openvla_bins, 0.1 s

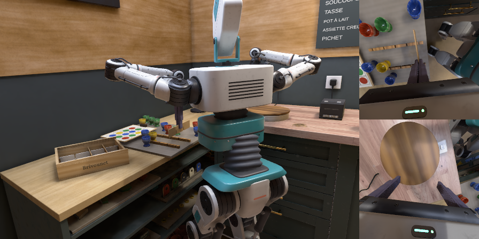R 461 -143 1452, 5 97 25, -92 14 -37, 128. L -1 34 1235, 5 97 26, 84 10 -54, 2. Base. Camera 457, -5 -97 -25

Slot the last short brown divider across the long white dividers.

128 128 128 128 128 128 255 110 124 123 128 119 126 0 128 128 128
